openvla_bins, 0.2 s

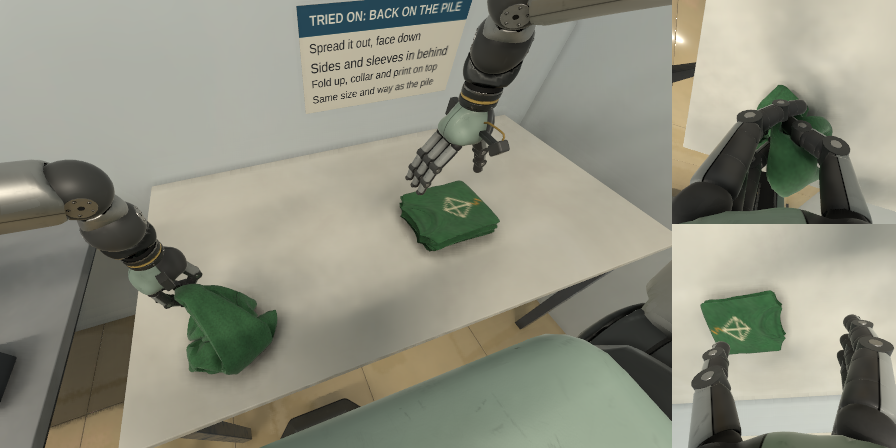R 231 -105 562, 0 64 77, -95 24 -20, 126, tips 0 -75 145, 23 74 147, 0 74 147, -23 74 147. L -326 149 588, 1 63 78, 73 -54 42, 0, tips 0 5 142, 23 14 139, 0 -10 150, -23 10 141. Base. Head -18 50. Camera 647, 0 -64 -77

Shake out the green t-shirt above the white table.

128 128 128 128 128 128 255 128 128 128 128 128 128 128 128 128 128 128 128 135 112 110 128 128 128 1 128 128 128 128 128 128 128 128 128 128 128 128 128 128 128 128 128
